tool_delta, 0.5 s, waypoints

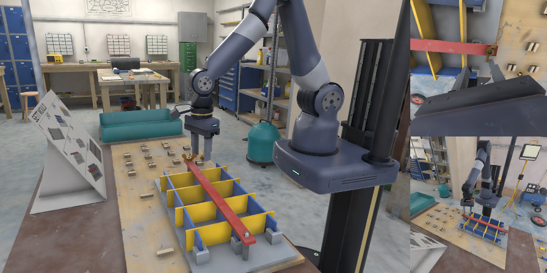R -9 330 796, 0 100 0, -66 0 75, 46. Base. Camera 434, 0 32 95, 100 -1 0

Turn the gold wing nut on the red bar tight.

R544494500500500500499 B500500500
